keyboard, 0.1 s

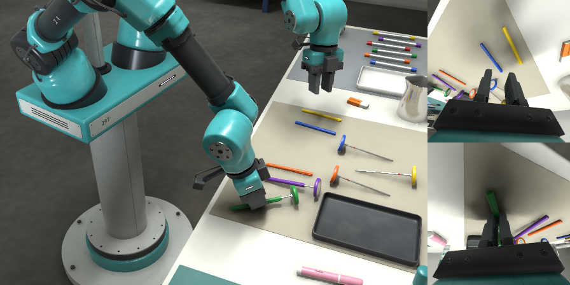R 99 727 773, 37 93 6, -17 1 99, 8. L 289 640 1116, 3 98 -17, 93 4 36, 28. Camera 750, 0 59 80, 100 -1 0

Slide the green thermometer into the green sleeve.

R> x8 L> f4 w5 q4
